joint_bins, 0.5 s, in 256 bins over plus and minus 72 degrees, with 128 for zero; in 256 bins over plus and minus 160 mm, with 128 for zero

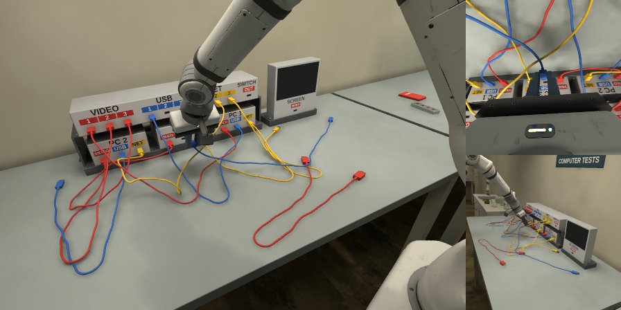R joints -11 27 105 -39 23 59, 679 66 82, 51 -15 -85, 27 96 -1, 15. Torso joints 404. Camera 141 381 412, 65 -55 -53, -67 -74 -5

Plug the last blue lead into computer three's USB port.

131 140 115 133 128 120 0 128
